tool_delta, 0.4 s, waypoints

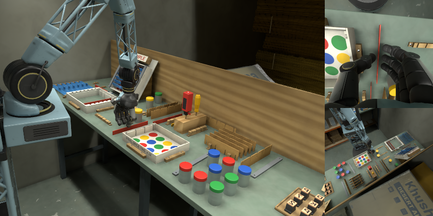R -157 615 1327, -5 100 6, -66 -8 75, 14, tips 0 -20 176, 30 17 178, 0 18 178, -30 18 178. Base. Camera 672, 2 37 93, 100 -6 0

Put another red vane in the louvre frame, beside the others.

R504500529t500500500i500500500m500500500r500500500 B500500500
